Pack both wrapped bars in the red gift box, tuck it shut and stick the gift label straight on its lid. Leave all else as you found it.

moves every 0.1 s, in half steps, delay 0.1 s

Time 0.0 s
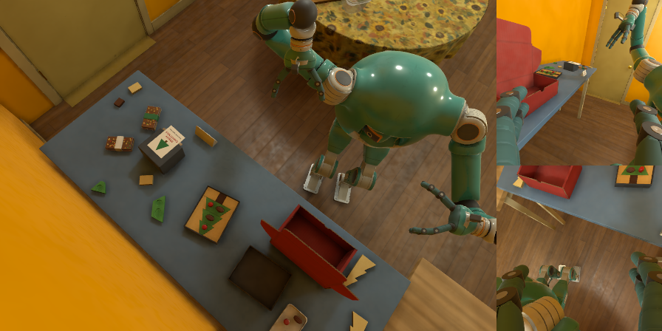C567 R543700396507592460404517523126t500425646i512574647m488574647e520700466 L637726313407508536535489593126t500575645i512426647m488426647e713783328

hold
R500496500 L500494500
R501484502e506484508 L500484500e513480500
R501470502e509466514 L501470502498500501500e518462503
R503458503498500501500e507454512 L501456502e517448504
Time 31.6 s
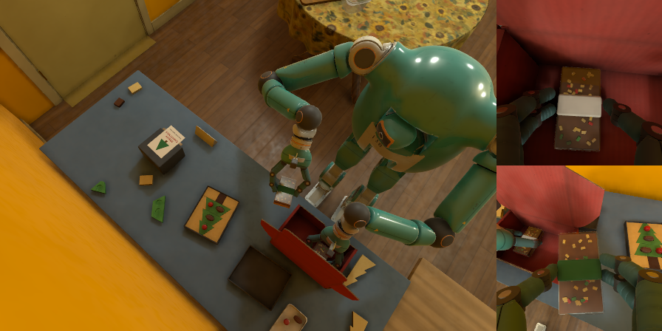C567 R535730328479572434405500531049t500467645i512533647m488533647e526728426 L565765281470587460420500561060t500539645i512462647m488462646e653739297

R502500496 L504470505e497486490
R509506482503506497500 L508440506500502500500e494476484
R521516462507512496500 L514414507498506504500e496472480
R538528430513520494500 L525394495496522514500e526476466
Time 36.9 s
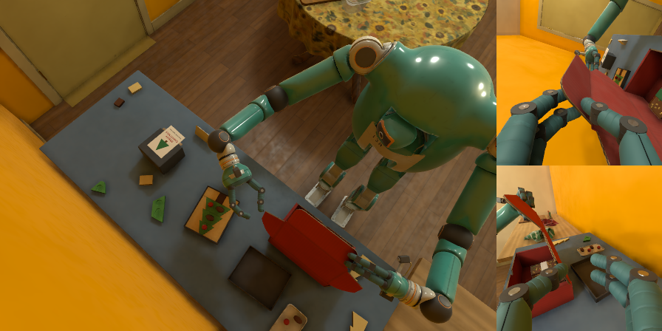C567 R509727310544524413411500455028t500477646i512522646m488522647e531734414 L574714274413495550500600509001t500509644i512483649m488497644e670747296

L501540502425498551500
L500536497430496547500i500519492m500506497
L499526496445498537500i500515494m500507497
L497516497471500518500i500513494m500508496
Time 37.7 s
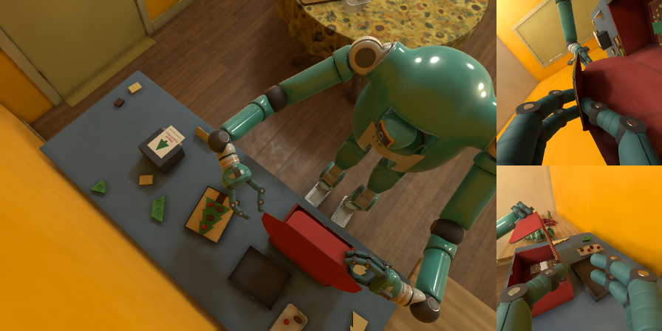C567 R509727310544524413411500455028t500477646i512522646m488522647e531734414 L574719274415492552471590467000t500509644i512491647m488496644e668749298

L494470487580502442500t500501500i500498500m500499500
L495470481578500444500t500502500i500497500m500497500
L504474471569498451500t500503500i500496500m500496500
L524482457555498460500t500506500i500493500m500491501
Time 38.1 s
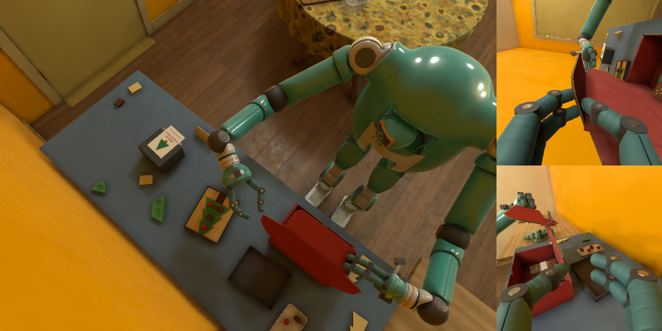C567 R509727310544524413411500455028t500477646i512522646m488522647e531734414 L573713270413498549510597521003t500511645i512488647m488494645e670743292

L545490445549494465500t500510500i500490499m500486501
L560502435553486464500
L563516432561478458500t500506501i500495500m500491501
L553530436573472450500t500503501
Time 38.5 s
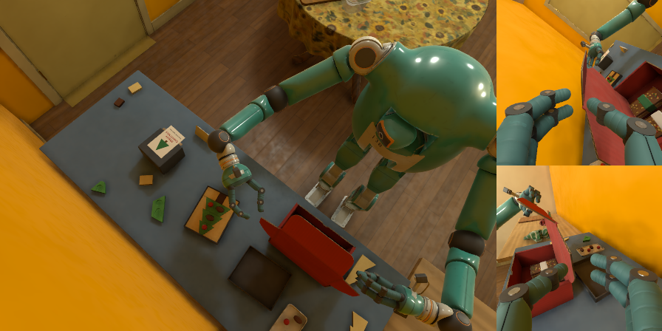C567 R509727310544524413411500455028t500477646i512522646m488522647e531734414 L583712258410505543532575558023t500521645i512479646m488482646e679740286

L532540445579470448500
L510552456577472449500t500501500
L498550466565476457500m500499500
L495536478544484472500
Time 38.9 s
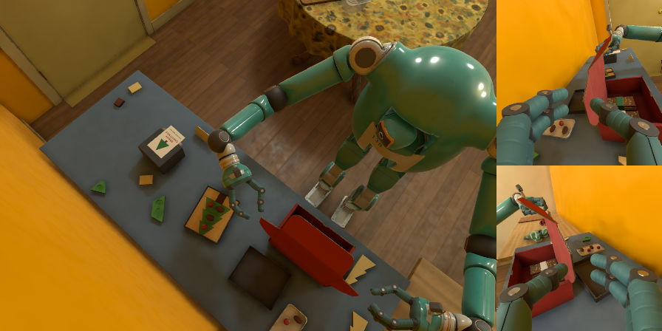C567 R509727310544524413411500455028t500477646i512522646m488522647e531734414 L589722246407519530534518592027t500523645i512478647m488479646e686737284

L495520488524492485500
hold
L499502498502498499500
hold
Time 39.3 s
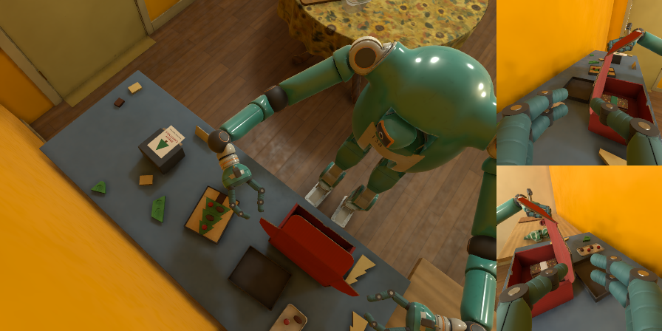C567 R509727310544524413411500455028t500477646i512522646m488522647e531734414 L588726244407524528529500596028t500523645i512478647m488478646e686737283

hold
R506504495500502500500 L495502509500498500500
R514508489 L488506520499496498500
R525512480502504499500 L477508532499494498500
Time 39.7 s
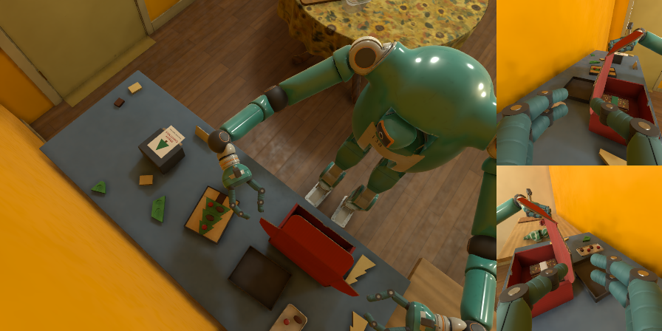C567 R509728309543524413410500456028t500477646i512522646m488522647e531735414 L587726245407524527528500596028t500523645i512478647m488478646e686738284

R530510473t500504500i500496500m500496500 L471506537500492500500t500496500i500505500m500504500e506520513
R531508472500502500500t500505500i500495500m500495500 L468504534t500495500i500506500m500505500
R527502476t500505500m500495500 L470502527
R515500487t500505500i500495500m500495500 L477500516t500495500i500506500m500505500
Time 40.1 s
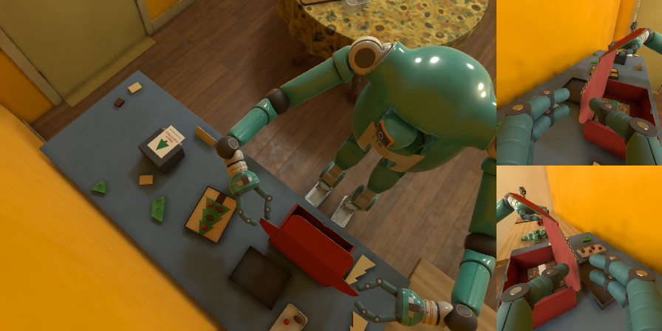C567 R516729304541524412410500457021t500480646i512519646m488519647e533737413 L581727252406524523524500597021t500519645i512482647m488481647e686741287

R506500495t500505500i500495500m500495500 L489500509t500495500i500506500m500505500
R503502500500502500500t500505500i500495500m500495500 L498500504500498500500i500506500m500505500
R504502502501508502500t500505500i500495500m500495500 L501502504500492500500t500495500i500506499m500505500
R511502507503522500500t500505500i500495500m500495500 L506502511502478499500t500495500i500506499m500505500
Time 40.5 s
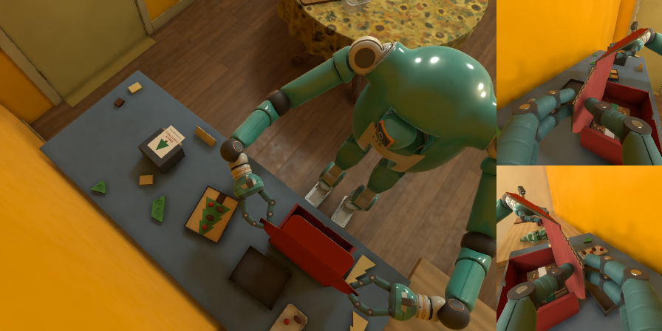C567 R517729303540524412409500459010t500486646i512514647m488514647e534738414 L579727254405524522523500597010t500514645i512488647m488487647e686742288

R519502513502536499500t500505500i500495500m500495500 L511502522500464497500i500506500m500505500
R527504517500546500500t500505500i500495500m500499500 L511502532499454498500t500495500m500500499
R532504517500550500500t500499500i500495500 L509502536498448501500t500499500i500499500m500502499
R539504512500548500500i500495500 L503502539500450503500t500496498i500503498m500507497
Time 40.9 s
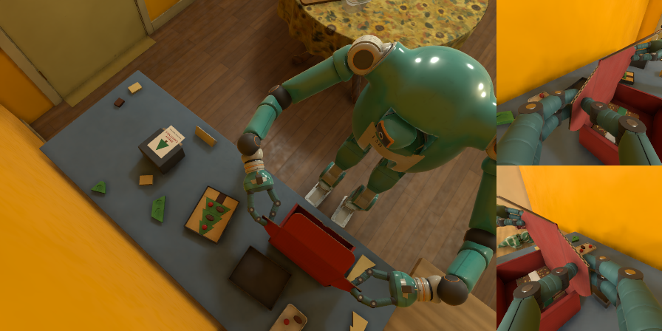C567 R520730305518525405402500481003t500490646i512509647m488513648e536743424 L581728258403526499499501600002t500510645i512493647m488488647e694748292

R539504507500544500500t500504498i500497499m500491497 L499502540501454502500t500493496i500507496m500514495
R538502502499540498500t500511496i500496497m500487495 L495502541500460500500t500490495i500510495m500517494
R537502501499536498500t500515494i500493496m500484494 L492504540500464500500
R536504496502528499500t500510496i500490495 L488504536500472500500t500493497
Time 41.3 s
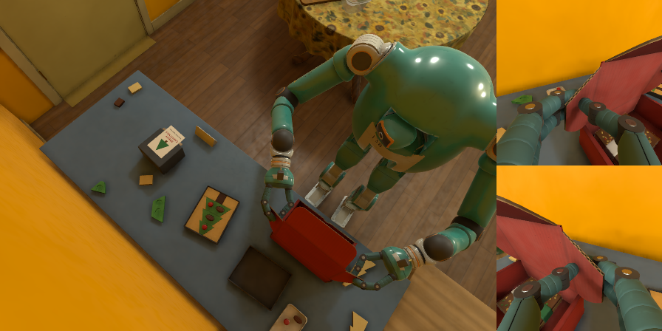C567 R528730307483524404402499518000t500494644i512509647m488513648e550757425 L581728266410524463462501593000t500507643i512493646m488488647e687761310

R536506491502520499500i500488494m500484493 L484506534502480499500i500510496m500512495
R537508488502516499500t500506497i500487494 L483508532502484499500m500510496
R535510486502512499500m500485494 L481510531502488499500t500492496i500511495m500507496e469514538
R532516492502508499500m500487495 L487516529502492499500
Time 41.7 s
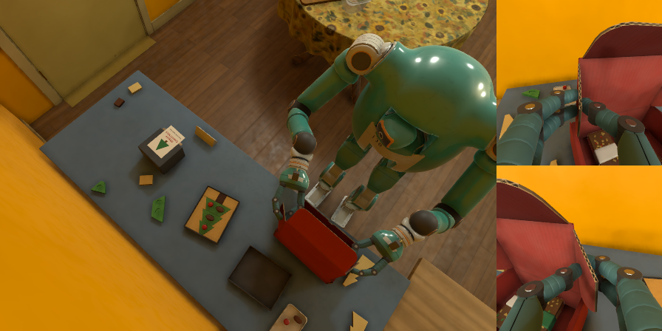C567 R534730307468524408406499533000t500495644i512509647m488511647e561763418 L579728272417524450448500586000t500508645i512492646m488493646e679766320

R529522497502504499500 L493522526502496499500t500490495i500511496m500505498
R525530505 L502530527
R523538512t500509496i500489496m500490496 L507538528t500489495i500511496m500503499
R518546516e516512536 L512542524
